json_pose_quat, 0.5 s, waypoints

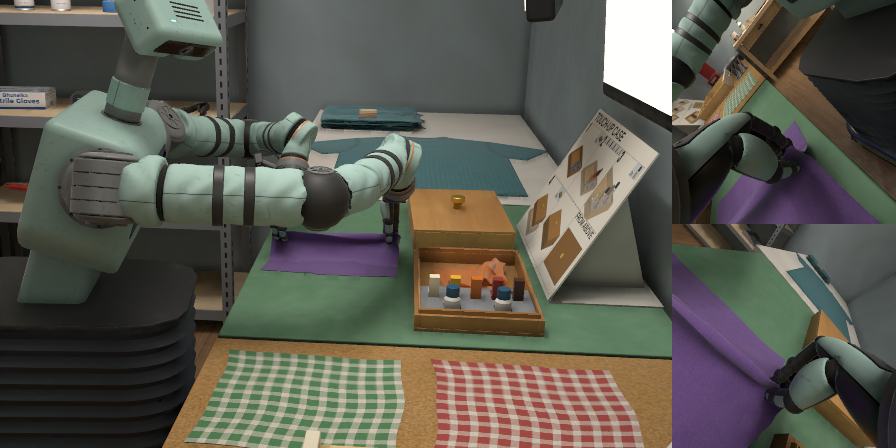R 592 111 43, 0 0 -100, 17 99 1, 0, tips 14 25 104, 19 36 104, 4 36 104. L 384 119 43, 0 -1 -100, 17 98 0, 1, tips 13 -30 105, 20 -45 104, 6 -41 106. Base. Camera 385 -1415 553, 6 95 -30, 100 -6 1
{"right": {"position": [0.592, 0.111, 0.043], "rotation": [0.001, 0.085, 0.996, 0.003], "gripper": 0.000, "thumb": [0.014, 0.025, 0.104], "index": [0.019, 0.036, 0.104], "middle": [0.004, 0.036, 0.104]}, "left": {"position": [0.384, 0.119, 0.043], "rotation": [0.001, 0.088, 0.996, -0.003], "gripper": 0.001, "thumb": [0.013, -0.030, 0.105], "index": [0.020, -0.045, 0.104], "middle": [0.006, -0.041, 0.106]}, "base": [0.000, 0.000, 0.000]}

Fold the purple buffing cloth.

{"right": {"position": [0.593, 0.110, 0.066], "rotation": [0.001, 0.089, 0.996, 0.003], "thumb": [0.014, 0.033, 0.102], "index": [0.018, 0.034, 0.102], "middle": [0.004, 0.033, 0.102]}, "left": {"position": [0.383, 0.119, 0.067], "rotation": [0.000, 0.088, 0.996, -0.003], "gripper": 0.000, "thumb": [0.013, -0.042, 0.101], "index": [0.019, -0.042, 0.103], "middle": [0.005, -0.033, 0.102]}, "base": [0.000, -0.001, 0.000]}
